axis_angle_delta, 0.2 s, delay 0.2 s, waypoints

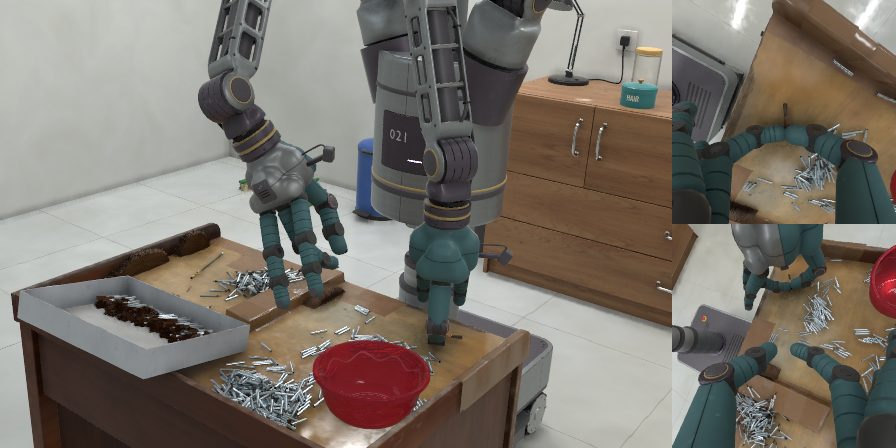R 675 178 153, -36 43 -83, 91 36 -21, 22, tips 0 -27 232, 37 165 206, 0 23 234, -37 165 206. L 589 370 8, -3 -1 -100, 87 48 -4, 0, tips 0 15 208, 37 -148 219, 0 -9 211, -37 -148 219. Camera 1824 1072 757, -74 -57 -35, -62 78 3

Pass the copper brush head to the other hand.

right position: 0.0 0.0 0.0; rotation: 0.58 -0.39 -0.72 0.9; gripper: 2.2; thumb: 0.0 0.0 0.0; index: 0.0 -0.1 0.0; middle: 0.0 0.1 0.0; ring: 0.0 -0.1 0.0
left position: 0.0 0.0 1.9; rotation: 0.09 -0.35 -0.93 0.5; thumb: 0.0 -0.2 -0.1; index: 0.0 1.6 0.9; middle: 0.0 0.5 -0.2; ring: 0.0 1.6 0.9
